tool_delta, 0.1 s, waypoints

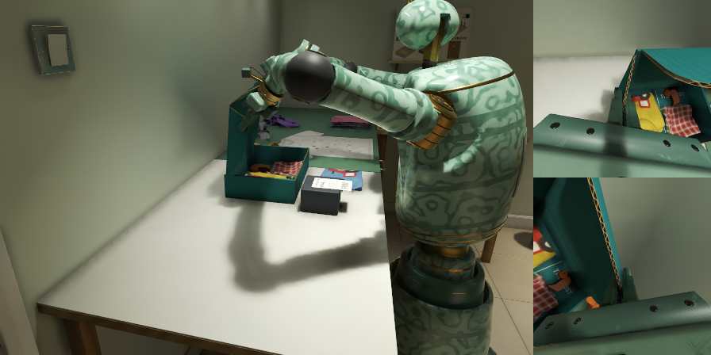R -46 170 1228, -81 55 22, -54 -84 11, 5. L -68 246 1038, -57 76 32, 52 3 86, 2. Base. Camera 1266, 0 37 93, 100 0 0

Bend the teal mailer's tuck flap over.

R500499501501500500495 L500500500500499500498 B500499500
